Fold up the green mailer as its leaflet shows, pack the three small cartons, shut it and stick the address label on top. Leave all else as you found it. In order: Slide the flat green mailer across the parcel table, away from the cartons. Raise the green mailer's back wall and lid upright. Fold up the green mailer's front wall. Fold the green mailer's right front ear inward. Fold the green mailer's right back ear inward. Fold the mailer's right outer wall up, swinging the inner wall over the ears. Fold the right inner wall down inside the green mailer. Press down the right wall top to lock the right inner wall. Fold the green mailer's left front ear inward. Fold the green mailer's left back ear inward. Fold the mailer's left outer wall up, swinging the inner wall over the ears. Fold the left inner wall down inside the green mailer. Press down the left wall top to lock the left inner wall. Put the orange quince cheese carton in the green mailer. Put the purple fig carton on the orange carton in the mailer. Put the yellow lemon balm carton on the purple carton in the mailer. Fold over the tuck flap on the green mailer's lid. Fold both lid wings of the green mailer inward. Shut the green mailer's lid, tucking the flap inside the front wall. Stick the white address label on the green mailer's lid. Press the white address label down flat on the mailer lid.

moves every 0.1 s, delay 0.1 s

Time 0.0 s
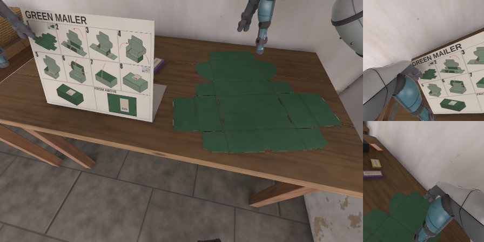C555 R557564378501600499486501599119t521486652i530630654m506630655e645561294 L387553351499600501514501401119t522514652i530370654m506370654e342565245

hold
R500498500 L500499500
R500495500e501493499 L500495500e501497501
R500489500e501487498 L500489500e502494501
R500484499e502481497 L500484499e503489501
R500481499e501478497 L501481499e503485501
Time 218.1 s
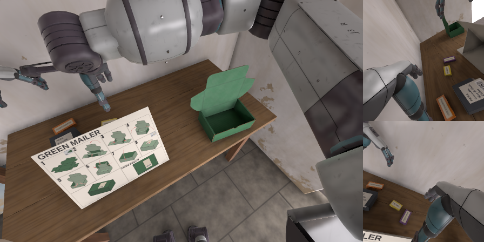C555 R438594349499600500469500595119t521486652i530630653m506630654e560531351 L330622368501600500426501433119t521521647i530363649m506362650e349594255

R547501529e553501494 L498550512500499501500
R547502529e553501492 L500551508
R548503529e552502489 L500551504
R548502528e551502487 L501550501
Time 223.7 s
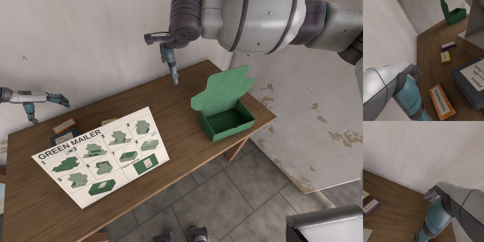C555 R489596380500600500469500595119t521486652i530630653m506630654e612545336 L330655372500600500427500432119t521521647i530363649m506362650e338559260

Re496536499
Re495535498
R500501499e494536497
Re492535496
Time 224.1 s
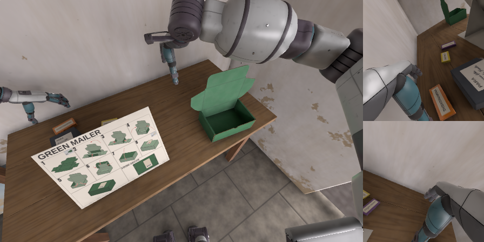C555 R489595379500600500469500595119t521486652i530630653m506630654e610559335 L330655372500600500427500432119t521521647i530363649m506362650e338558260

Re491536496
Re489535496
Re488536496
Re487535495
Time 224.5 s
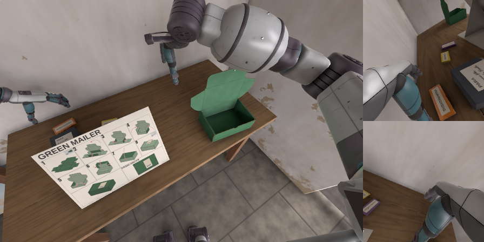C555 R489595379500600500469500595119t521486652i530630653m506630654e606574333 L330655372500600500427500432119t521521647i530363649m506362650e338558260

R500501500e485535494
Re483535493
R500501500e481534492
Re480534492
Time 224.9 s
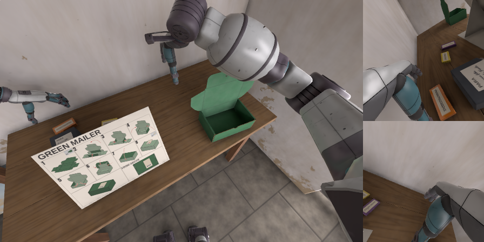C555 R489596380500600500469500595119t521486652i530630653m506630654e600588330 L330655372500600500427500432119t521521647i530363649m506362650e338558260

Re478533492
Re476533491
Re481524493
hold
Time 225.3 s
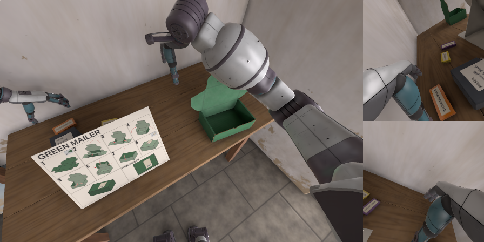C555 R489596379499600500469500595119t521486652i530630653m506630654e592601327 L330655372500600500427500432119t521521647i530363649m506362650e338558260

hold
hold
L504516495t501498502i500503502m500503502
L506533490t501496503i500504503m500505503
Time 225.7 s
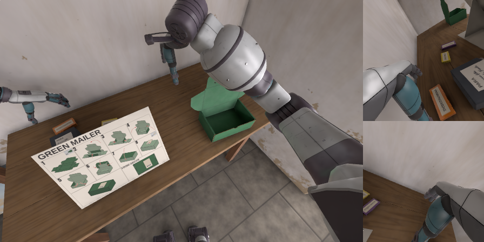C555 R489595380500600500469500595119t521486652i530630653m506630654e591601327 L330657372500600500427500432119t521521647i530363650m506363651e338559260

R500501500 L506542489500500501500m500504502e503515500
L504537493t500496501i500504501e504513503
L503532497t500498501i500502500e506514506
L502531497e507517508
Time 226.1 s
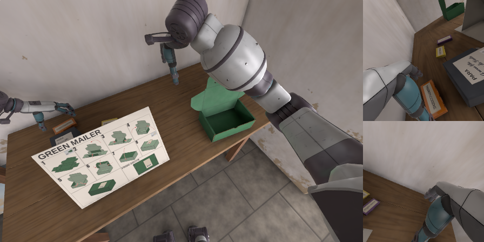C555 R489596380500600500469500595119t521486652i530630653m506630654e591601327 L333672369500600500427500432119t522516650i530369652m506367653e340566261

L500524500e507514507
L500517501e505510506
L499509500
hold
